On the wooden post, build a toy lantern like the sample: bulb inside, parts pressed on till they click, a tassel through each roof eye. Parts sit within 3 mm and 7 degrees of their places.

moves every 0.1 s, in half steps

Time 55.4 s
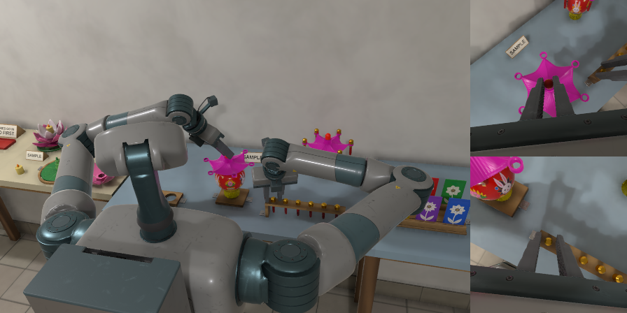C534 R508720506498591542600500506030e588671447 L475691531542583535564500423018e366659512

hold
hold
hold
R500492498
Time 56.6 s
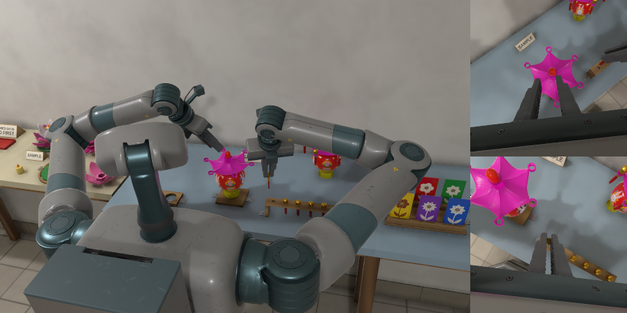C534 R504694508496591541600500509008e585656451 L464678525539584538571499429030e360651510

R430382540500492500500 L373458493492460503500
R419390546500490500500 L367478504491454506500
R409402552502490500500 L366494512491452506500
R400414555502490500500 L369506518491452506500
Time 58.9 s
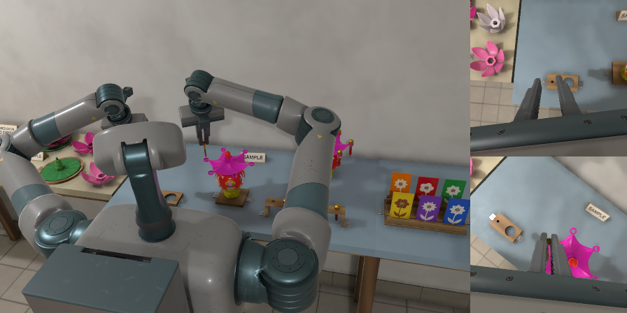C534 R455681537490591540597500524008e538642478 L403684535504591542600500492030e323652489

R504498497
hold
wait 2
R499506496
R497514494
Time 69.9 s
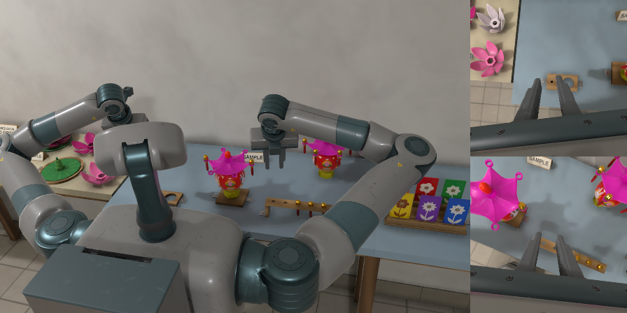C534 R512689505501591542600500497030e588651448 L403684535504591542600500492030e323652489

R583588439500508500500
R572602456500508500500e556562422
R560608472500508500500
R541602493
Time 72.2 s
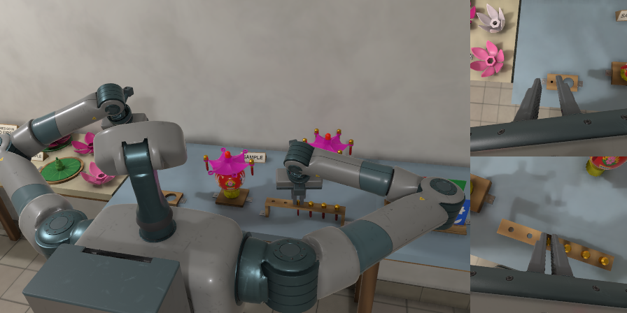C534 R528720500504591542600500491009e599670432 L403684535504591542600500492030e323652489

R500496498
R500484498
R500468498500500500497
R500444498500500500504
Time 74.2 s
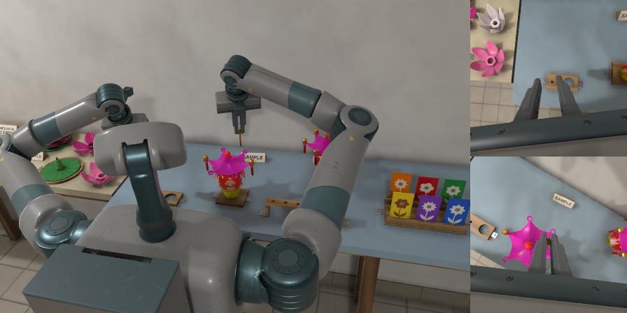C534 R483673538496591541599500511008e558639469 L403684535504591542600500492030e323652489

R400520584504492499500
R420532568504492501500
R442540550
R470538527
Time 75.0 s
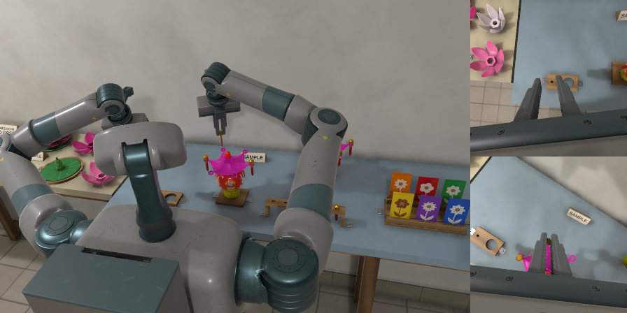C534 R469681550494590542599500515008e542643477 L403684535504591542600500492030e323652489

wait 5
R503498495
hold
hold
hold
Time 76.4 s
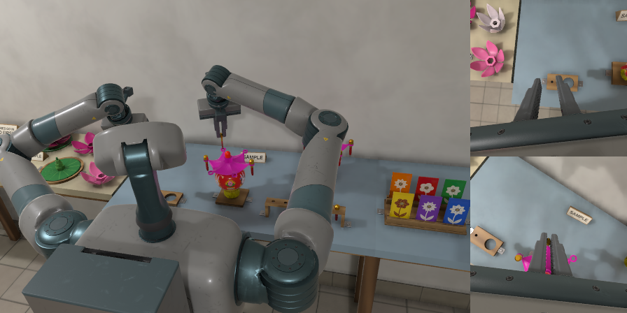C534 R469684550494591542599500515008e542644477 L403684535504591542600500492030e323652489

R502548498
R502558498
R502556498
R502544498
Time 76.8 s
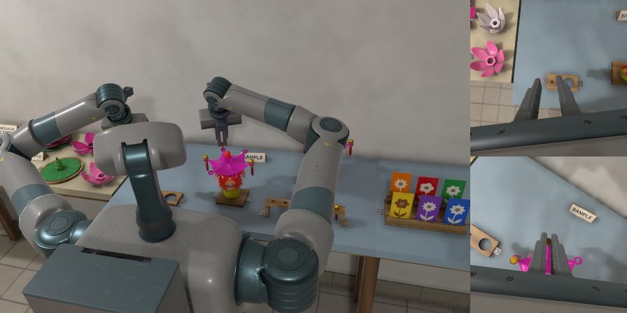C534 R469693551494590542599500515008e543650477 L403684535504591542600500492030e323652489

R502524498
hold
hold
hold
R502496498500500500522
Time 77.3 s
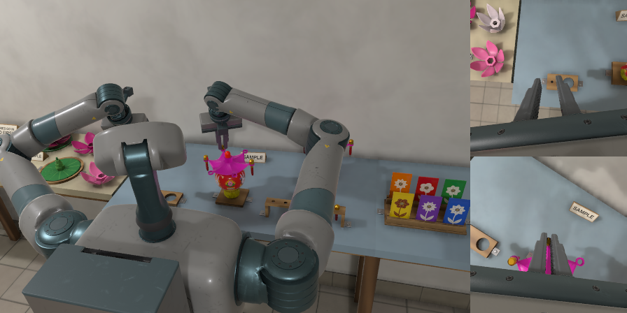C534 R469695550494590542599500515008e544652477 L403684535504591542600500492030e323652489

R501494496
R503484491
R503470483
R511452470
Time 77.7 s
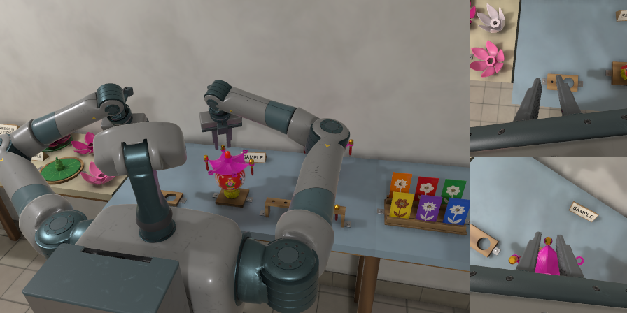C534 R469693550494591542599500515030e544651477 L403684535504591542600500492030e323652489

R521438456500502500500
R544436438500504500500
R566442422498508500500
R586460410498510500500
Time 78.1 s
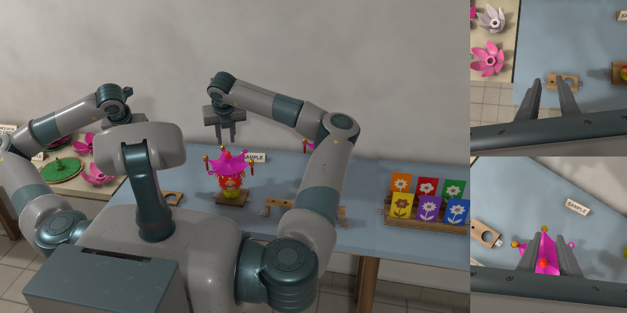C534 R475684541494590542599500513030e551645474 L403684535504591542600500492030e323652489

R599476404498512500500
R607492403498514500500
R610506404496516501500
R610520406496516499500
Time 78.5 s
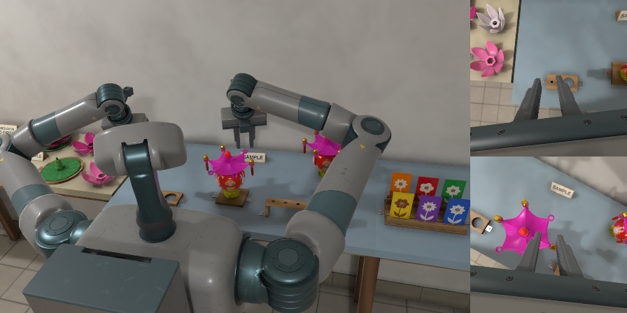C534 R491681526497591542600500506030e567645465 L403684535504591542600500492030e323652489

R610530408496516499500
R611538410496516499500e594522421
R611546410496516501500
R607554415496516501500
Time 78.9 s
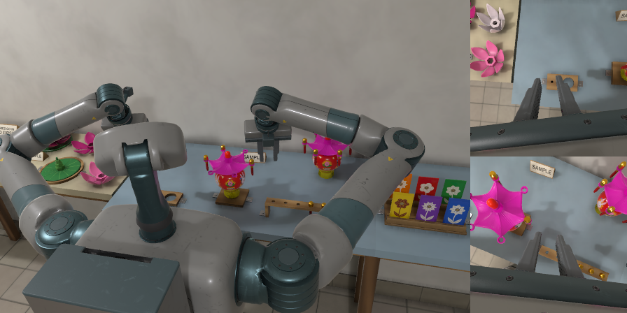C534 R509687512501591541600500497030e583648452 L403684535504591542600500492030e323652489

R606560419496516501500
R601570426496516499500
R598578431498514498500
R589588440498512498500
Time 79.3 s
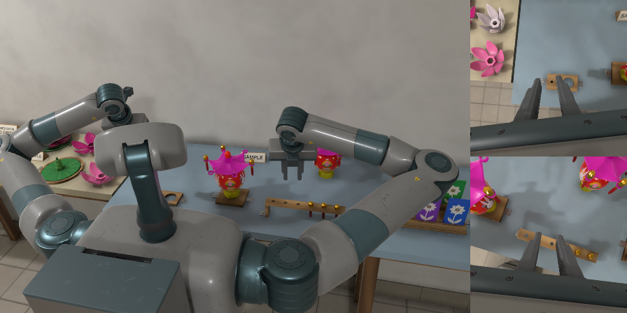C534 R526698500505592540599500488030e596656437 L403684535504591542600500492030e323652489

R580594454498510500500
R559592476498508500500
R540584495e520542460
R520566509
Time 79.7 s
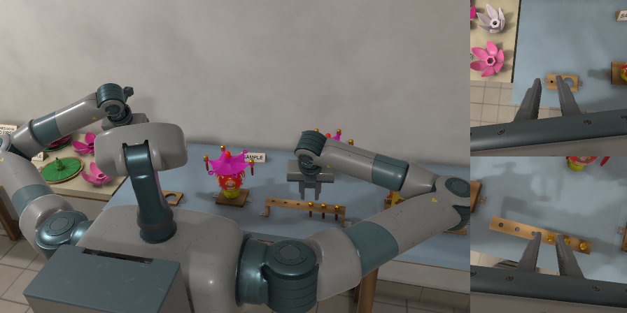C534 R537713495506592539599500483030e603665425 L403684535504591542600500492030e323652489

R508550513
R504528510
R501514504
hold
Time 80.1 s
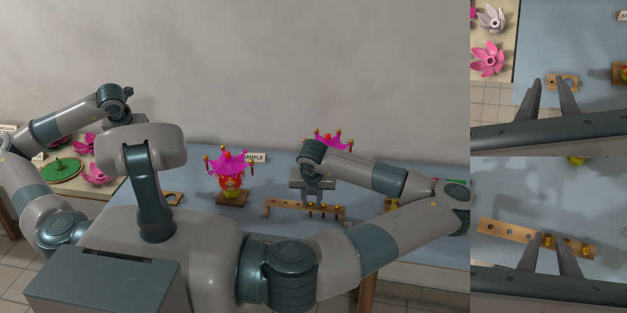C534 R538720497507592538599500483030e603668424 L403684535504591542600500492030e323652489

hold
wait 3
R498498500
hold
hold
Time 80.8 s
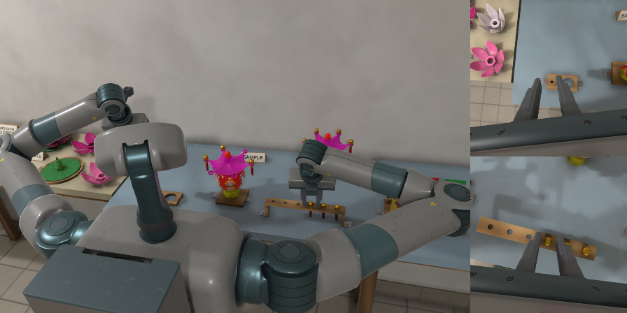C534 R538720497507592538599500483030e603668425 L403684535504591542600500492030e323652489

hold
hold
R500498498500500500477
hold
hold
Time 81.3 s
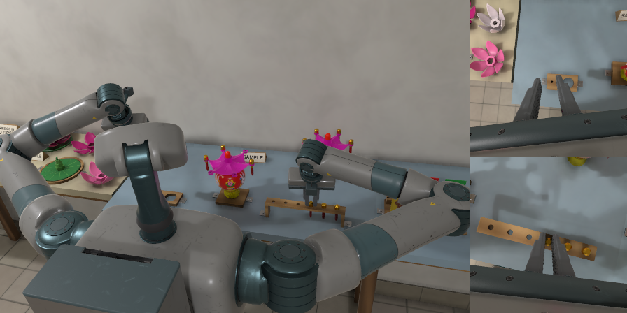C534 R538720498507592538599500483011e603668425 L403684535504591542600500492030e323652489

hold
R500490498
R500476498
R500452498
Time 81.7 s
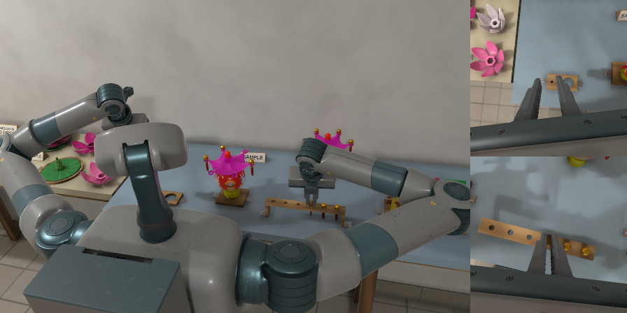C534 R538718498507592538599500483009e603667425 L403684535504591542600500492030e323652489

R500428498500500500497
R494406499
R482390503500496500500
R463384508500492500500e477436542
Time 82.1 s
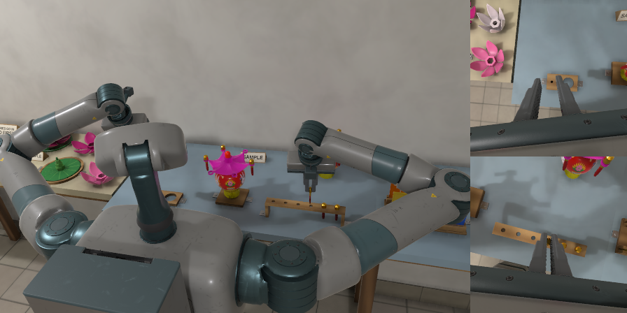C534 R536703498506592539599500484008e602661427 L403684535504591542600500492030e323652489

R440382514500488500500e462430561
R414388521500486500500e448428578
R396398523500482500500
R383412528500480500500
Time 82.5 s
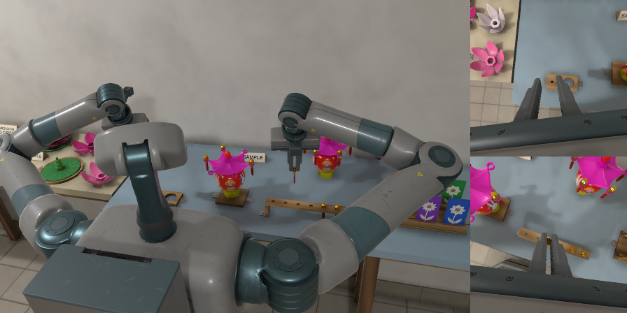C534 R523686501503592539600500492008e595649438 L403684535504591542600500492030e323652489

R375424529500478500500
R367438530500478500500
R363450531500478500500
R360468534500480500500
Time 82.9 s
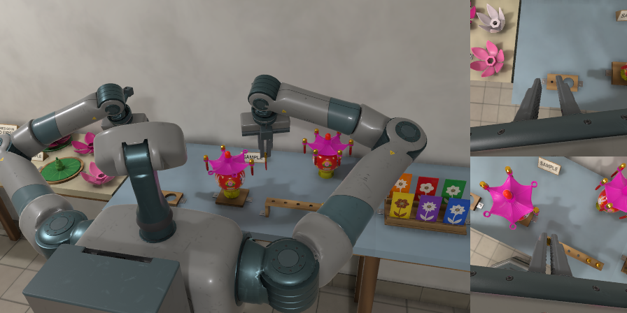C534 R501676507499592538600500505008e580641453 L403684535504591542600500492030e323652489

R360486534502482500500
R375506529502486502500
R402524522502488502500e429508550
R435532513e457514532
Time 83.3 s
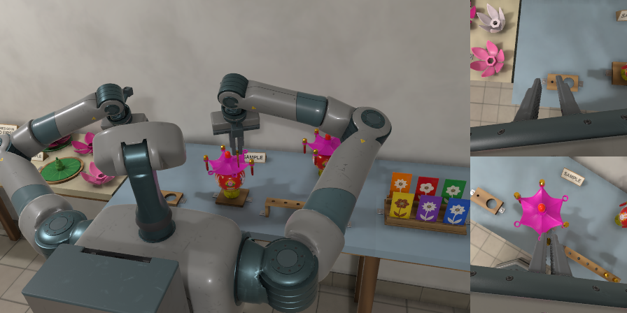C534 R481677512496592538599499513008e564639465 L402684535504591542600500492030e323652489

R468532505
R488522500
hold
R500504498
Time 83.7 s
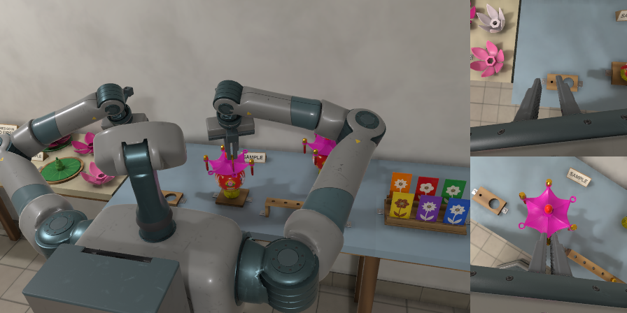C534 R479681512495592539599500514008e562641467 L403684535504591542600500492030e323652489

hold
hold
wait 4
R503498495
hold
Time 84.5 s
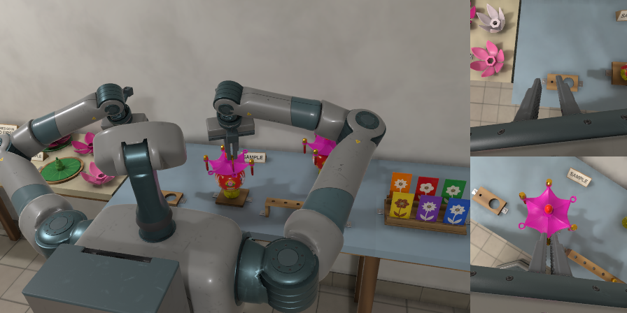C534 R479681512495592539599500514008e562641467 L403684535504591542600500492030e323652489

hold
hold
R502498498
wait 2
R502506498
R502514500
R502526498
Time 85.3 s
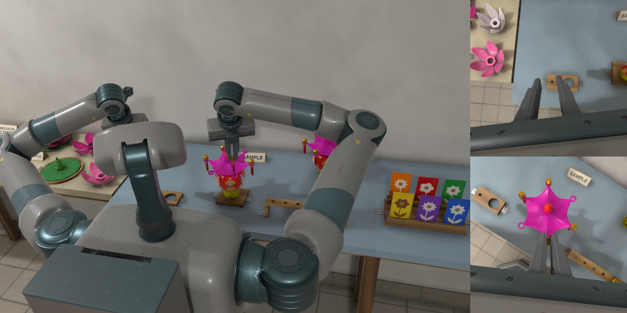C534 R479682512495592539599500514008e562642467 L403684535504591542600500492030e323652489

R502534498
R502548498
R502560498
R502558498
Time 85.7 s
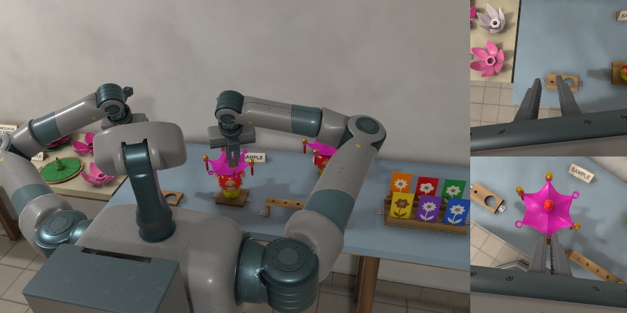C534 R479689512495592539599500514008e563646468 L403684535504591542600500492030e323652489

R502546498
R501526496
hold
hold
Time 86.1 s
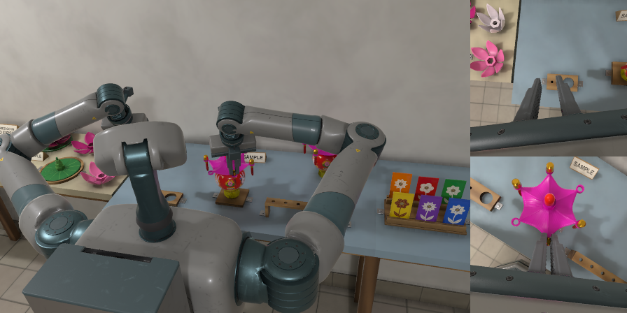C534 R479695512495592539599500514008e563650468 L403684535504591542600500492030e323652489

R502500498
hold
hold
hold
R502496498500500500522
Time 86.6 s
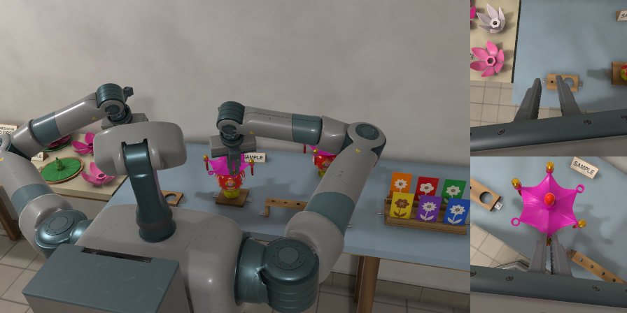C534 R479695512495592539599500514008e563650468 L403684535504591542600500492030e323652489

R501494496
R503482491
R504470485
R512456478
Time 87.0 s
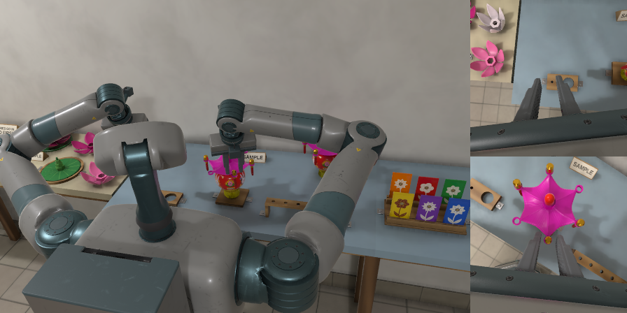C534 R479693511495592539599500514030e564649468 L403684535504591542600500492030e323652489

R527448469500502500500
R560452461500506500500
R594462454500510500500
R623480449500514500500
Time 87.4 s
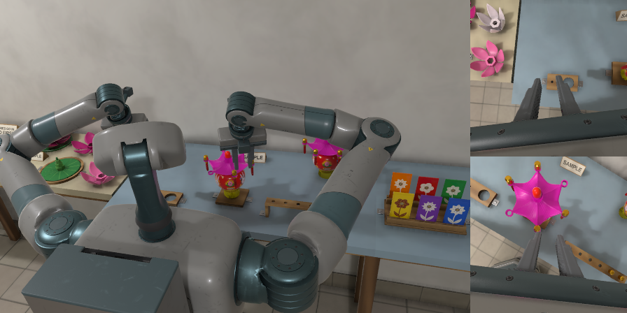C534 R489686505496592539599500510030e570645463 L403684535504591542600500492030e323652489

R637496449500516500500
R642512450500518500500e605520401
R642526452500520500500e602528394
R638540454500520500500e595534389
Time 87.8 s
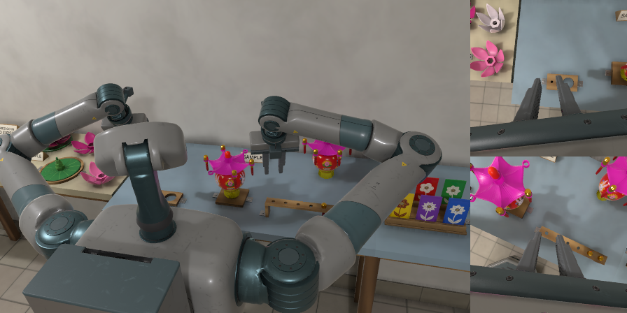C534 R512688498500592540600500500030e588647447 L403684535504591542600500492030e323652489

R637550457500520500500
R634562463500520500500
R629572468500520498500
R618588476500518498500
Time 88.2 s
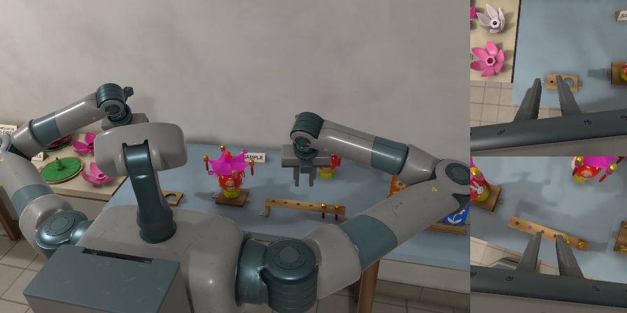C534 R534698492504592540599501489030e602655428 L403684535504591542600500492030e323652489

R605598484500516498500
R581600499500512500500
R554592509500510500500e517544457
R529574517
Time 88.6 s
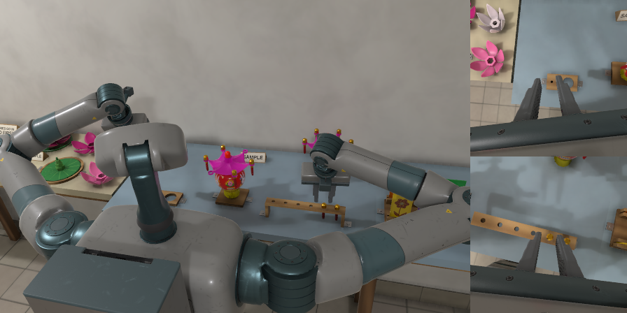C534 R546714493506592539598501482030e608664415 L403684535504591542600500492030e323652489

R513556516
R504532512
hold
hold
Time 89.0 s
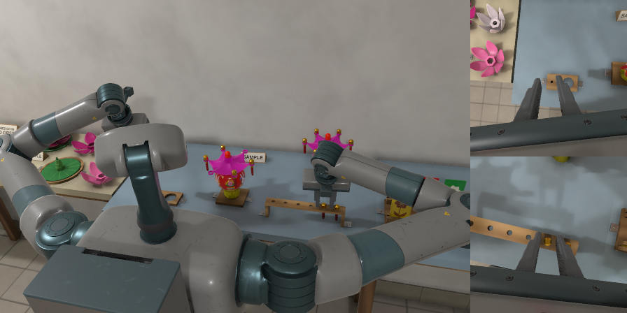C534 R547720495507592539598500481030e608667415 L403684535504591542600500492030e323652489

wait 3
R498498498
hold
R498498498
hold
hold
R498498498500500500477
hold
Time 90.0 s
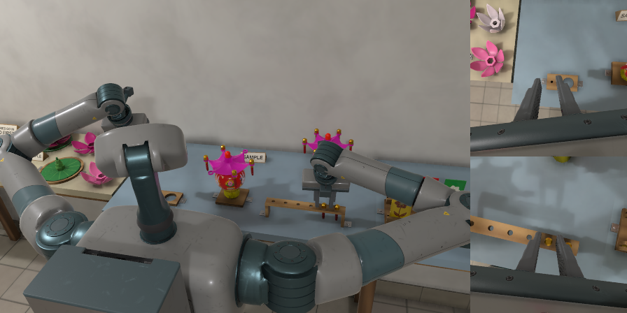C534 R547720495507592539598500481018e608668415 L403684535504591542600500492030e323652489

hold
hold
R500492498
R500480498
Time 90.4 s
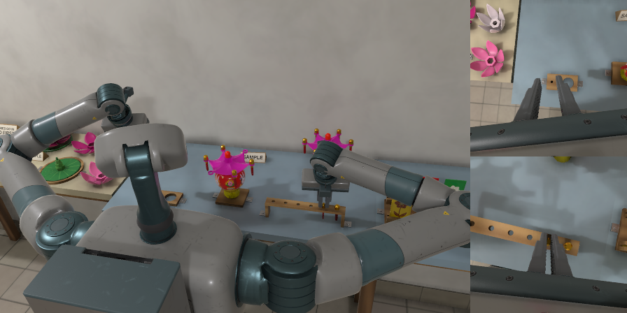C534 R547720495507592539598500481009e608668415 L403684535504591542600500492030e323652489

R500458498502500500497
R500434498502500500505
R496414501
R488406502500498500500
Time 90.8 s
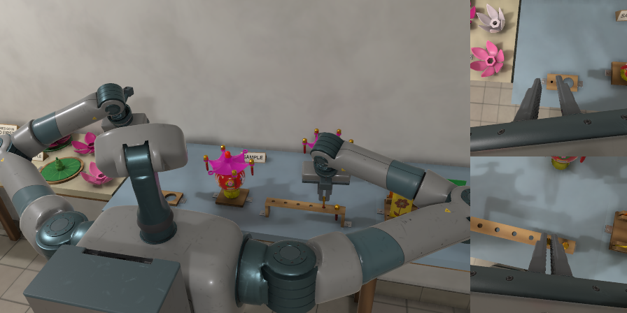C534 R547711495507592540598500481008e608664416 L403684535504591542600500492030e323652489

R471402507498496500500e483448541
R445402513498492498500e471446566
R418404520500490498500e458444586
R399412525500486500500e444446599
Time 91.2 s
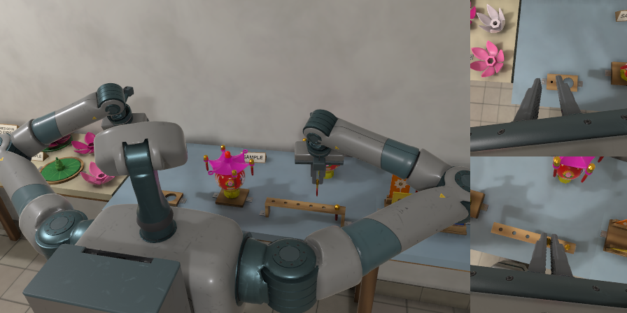C534 R540695497506592539599500485008e604655425 L403684535504591542600500492030e323652489

R387422527500484500500e436450602
R381430528500484500500e430448601
R375440529500482500500
R371446532502482500500
